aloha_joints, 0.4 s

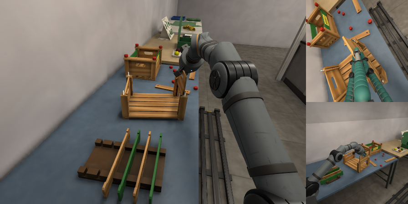R joints 30 42 57 36 -17 47 -4, 407 -756 1006, 18 -71 -68, -97 -23 -2, 13. Torso joints 683. Base. Camera 394 72 1361, 17 -81 -56, -97 -22 3
[0.518, 0.728, 0.997, 0.631, -0.299, 0.814, -0.067, 0.11, 0.683, 0.000, 0.000, 0.000]

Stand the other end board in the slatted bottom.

[0.388, 0.886, 1.113, 0.646, -0.240, 0.659, -0.050, 0.01, 0.683, 0.000, 0.000, 0.000]
